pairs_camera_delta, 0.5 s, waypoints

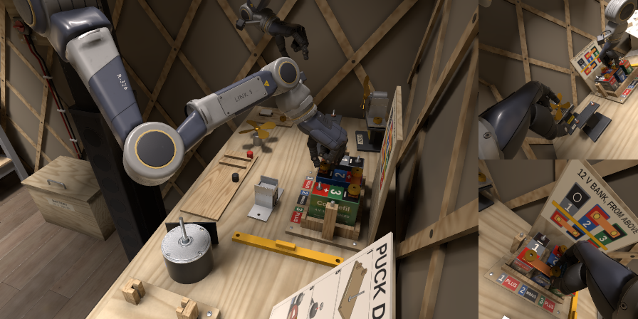R 202 10 738, 5 81 58, 94 15 -30, 9, tips 15 30 124, 15 64 125, 7 44 64, -10 41 57, -22 41 51. L 182 -311 978, 41 90 17, -56 10 82, 31, tips 15 -15 125, 15 -78 125, 6 -43 74, -10 -41 66, -22 -39 59. Base. Camera 574, -5 -82 -57

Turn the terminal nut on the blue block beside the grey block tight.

R: position x=+1 y=-1 z=+0 rotation rx=+2.8 ry=+52.7 rz=+37.3 grip=-9 thumb thumb_x=+2 thumb_y=+13 thumb_z=-4 index index_x=+2 index_y=-14 index_z=-4 middle middle_x=+0 middle_y=+1 middle_z=-2 ring ring_x=-1 ring_y=+1 ring_z=-1 little little_x=+0 little_y=+0 little_z=+0 | L: position x=+1 y=+0 z=+1 grip=-1 thumb thumb_x=+0 thumb_y=+1 thumb_z=+0 index index_x=+0 index_y=+0 index_z=+0 middle middle_x=+0 middle_y=-1 middle_z=-1 ring ring_x=+0 ring_y=+0 ring_z=-1 little little_x=+0 little_y=+0 little_z=-1 | base forward=-1 left=-1 turn_left=+0.0
